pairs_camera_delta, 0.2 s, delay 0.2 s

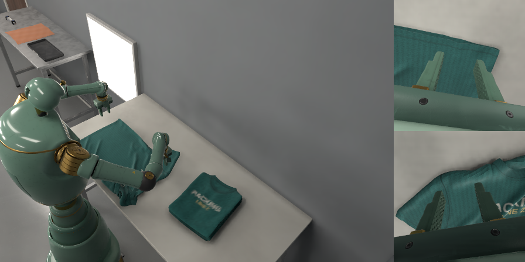R -196 198 1777, -4 73 69, -72 46 -53, 44. L -614 -123 2105, -6 72 69, 71 -45 54, 45. Base. Camera 1496, 5 -73 -68

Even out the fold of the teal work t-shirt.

R: position x=+0 y=+0 z=+0 | L: position x=+7 y=+35 z=+7 rotation rx=+0.0 ry=+0.0 rz=+0.1
